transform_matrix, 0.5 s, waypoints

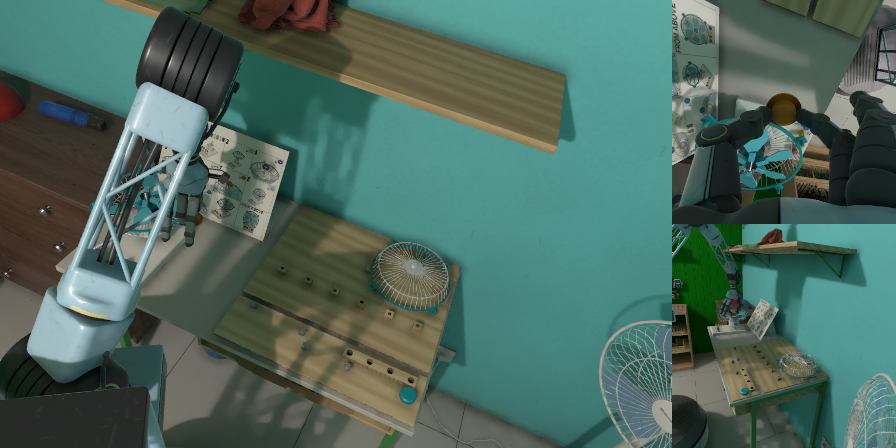R 613 -153 230, -4 1 -100, -94 33 4, 30, tips 0 -27 175, 30 94 177, 0 26 178, -30 94 176. Camera -314 -245 1151, 67 -22 -71, -18 -97 14
matrix: -0.333 -0.942 -0.037 0.613 -0.943 0.333 0.006 -0.153 0.007 0.037 -0.999 0.230; gripper: 0.030; thumb: 0.000 -0.027 0.175; index: 0.030 0.094 0.177; middle: 0.000 0.026 0.178; ring: -0.030 0.094 0.176

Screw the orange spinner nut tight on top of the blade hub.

matrix: 0.051 -0.998 -0.037 0.710 -0.999 -0.051 -0.004 -0.050 0.002 0.037 -0.999 0.245; gripper: 0.015; thumb: 0.000 -0.014 0.171; middle: 0.000 0.005 0.171; ring: -0.030 0.095 0.176
